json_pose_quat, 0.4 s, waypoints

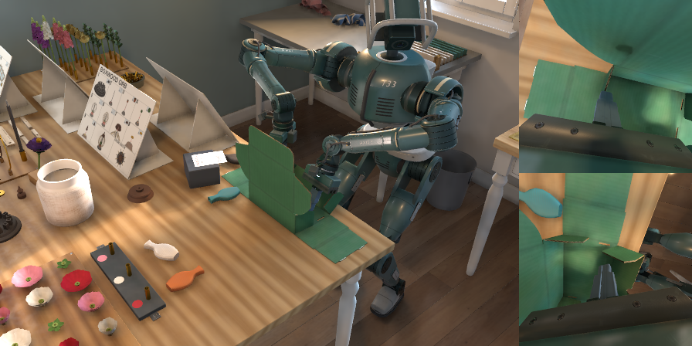R 428 -119 127, 1 1 -100, -94 -33 -1, 0. L 512 84 85, 41 -5 -91, -8 -100 1, 0. Base. Camera 1521 891 1109, -57 -59 -57, -72 70 0
{"right": {"position": [0.428, -0.119, 0.127], "rotation": [0.007, -0.815, 0.580, -0.001], "gripper": 0.000}, "left": {"position": [0.512, 0.084, 0.085], "rotation": [0.015, 0.977, -0.038, 0.210], "gripper": 0.000}, "base": [0.000, 0.000, 0.000]}

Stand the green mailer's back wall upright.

{"right": {"position": [0.408, -0.139, 0.122], "rotation": [0.002, -0.718, 0.696, 0.001]}, "left": {"position": [0.514, 0.085, 0.079], "rotation": [0.013, 0.978, -0.038, 0.206]}}
